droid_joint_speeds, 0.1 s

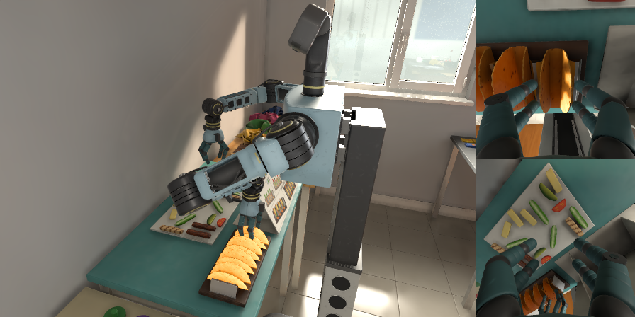R joints 81 52 -90 108 -97 85 8, 454 -200 1063, 0 1 -100, -67 -74 0, 53, tips 19 -35 131, 19 35 131, -19 35 131, -19 -35 131. L joints 62 23 -112 124 -130 79 17, 220 33 916, 0 0 -100, -5 -100 0, 53, tips 19 35 131, 19 -34 131, -19 -35 131, -19 35 131. Torso joints 854. Base. Camera -34 938 1629, 29 -86 -42, -95 -32 1

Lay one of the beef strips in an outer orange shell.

[0.00, 0.00, 0.00, 0.00, 0.00, 0.00, 0.00, 0.52, 0.000, 0.000, 0.000, 0.000, 0.000, 0.000, 0.000, 0.000, 0.000, 0.000, 0.000, 0.000, 0.22, 0.04, 0.27, 0.37, 0.34, 0.30, 0.10, 0.52, 0.000, 0.000, 0.000, 0.000, 0.000, 0.000, 0.000, 0.000, 0.000, 0.000, 0.000, 0.000, 0.000, 0.000, 0.000, 0.00]
